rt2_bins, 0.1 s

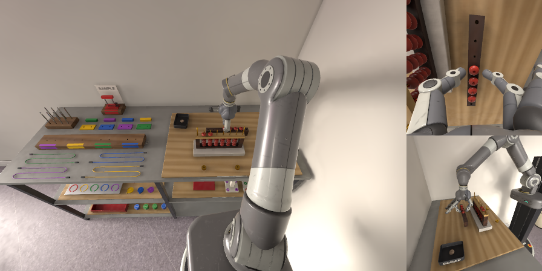R 657 -87 90, 5 -1 -100, 99 -14 6, 37, tips 0 -31 176, 30 124 157, 0 29 178, -30 125 157. Base. Camera 17 145 773, 65 -10 -76, -15 -99 0

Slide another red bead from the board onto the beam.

0 128 128 125 128 128 128 207 128 131 128 128 128 128 128 126 128 128 128 128 128 128 128
